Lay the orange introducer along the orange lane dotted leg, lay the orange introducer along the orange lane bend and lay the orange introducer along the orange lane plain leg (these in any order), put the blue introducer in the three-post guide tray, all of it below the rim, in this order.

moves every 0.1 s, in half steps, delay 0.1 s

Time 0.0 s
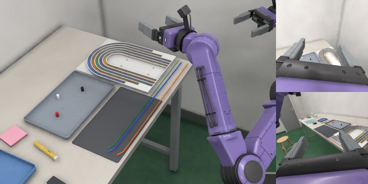C543 R593693549412507453453497588094e699628571 L506648489441507581580519557094e560700386

hold
B500500503
B500500512
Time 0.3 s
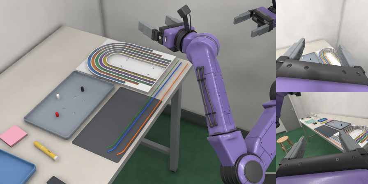C543 R593693549412507453453497588094e699628571 L506648489441507580580519557094e560700386

B500500524
L500500497 B500500537
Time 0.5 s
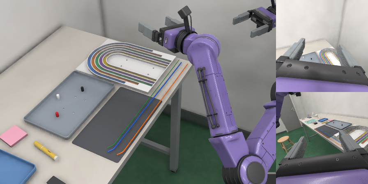C543 R591693547413507451450497587094e696628572 L505648484439507579578519559094e563700383

L499500496 B500500548
R497500497 B500500558
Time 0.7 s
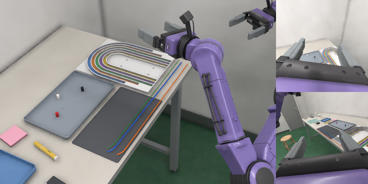C543 R586693541417507445445497583094e689628574 L505648473433507574574519564094e569700377

L500500497 B500500566
L500500497 B500500572
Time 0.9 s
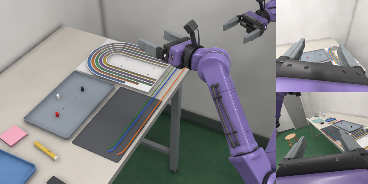C543 R579693534422507437437497578094e679628576 L505648458427507568568519571094e578700368

B500500577
B500500580
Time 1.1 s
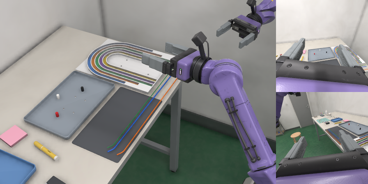C543 R572693524430507429429497570094e667628577 L507648441420507559559519578094e590701360

L501500499 B500500581
B500500579
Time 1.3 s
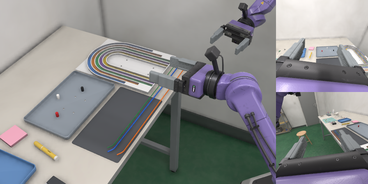C543 R567693513439507421421497561094e654628577 L512648422413507549549519585094e604701352

B500500576
B500500572
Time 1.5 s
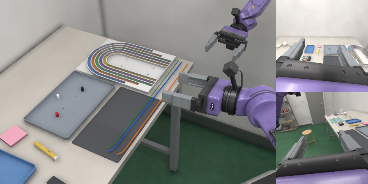C543 R562693502448507415415497552094e642628575 L518648405408507539540519590094e618701346

B500500566
B500500557
